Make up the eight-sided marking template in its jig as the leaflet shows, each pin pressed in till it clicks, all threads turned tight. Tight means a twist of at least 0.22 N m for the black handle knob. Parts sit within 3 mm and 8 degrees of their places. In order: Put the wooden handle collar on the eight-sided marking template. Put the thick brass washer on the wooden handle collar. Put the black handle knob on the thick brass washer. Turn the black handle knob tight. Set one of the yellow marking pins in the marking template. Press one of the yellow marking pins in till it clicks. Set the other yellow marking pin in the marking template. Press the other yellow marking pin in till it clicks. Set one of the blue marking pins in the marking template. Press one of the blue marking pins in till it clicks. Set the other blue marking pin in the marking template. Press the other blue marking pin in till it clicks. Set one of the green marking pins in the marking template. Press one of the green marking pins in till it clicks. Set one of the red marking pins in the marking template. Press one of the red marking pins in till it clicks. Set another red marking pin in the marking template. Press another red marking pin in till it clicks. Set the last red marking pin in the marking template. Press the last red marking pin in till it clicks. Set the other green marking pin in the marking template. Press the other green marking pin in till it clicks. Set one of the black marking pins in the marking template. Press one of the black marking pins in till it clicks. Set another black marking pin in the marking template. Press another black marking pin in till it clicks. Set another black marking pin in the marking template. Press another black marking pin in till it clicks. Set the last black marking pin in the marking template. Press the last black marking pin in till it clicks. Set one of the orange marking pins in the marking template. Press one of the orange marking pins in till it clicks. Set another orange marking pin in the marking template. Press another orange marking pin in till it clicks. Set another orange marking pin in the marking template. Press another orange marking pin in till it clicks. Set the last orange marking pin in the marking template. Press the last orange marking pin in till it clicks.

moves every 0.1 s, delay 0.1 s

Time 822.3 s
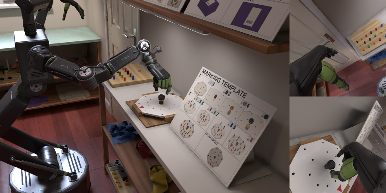C525 R520646575500600500578501437030t516516624i515578625m507544574r490540566l478539560e435625562 L388587719500600501408500462096t515512623i521394624m504394625r487393622l472396602e331571771

Rt500479500i505521500m498528544
Rt500477498i506519498m497551544
Rt500483497i506514497m498550526
Rt500491498m503539507
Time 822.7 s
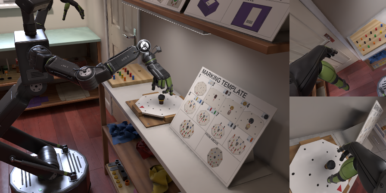C525 R520646575500600500578501437080t515494624i521600626m503578623r490540566l478539560e435625562 L388587719500600501408500462096t515512623i521394624m504394625r487393622l472396602e331571771

Rm503519500
hold
hold
R493494509500497500500t500513501i500488501m501491500
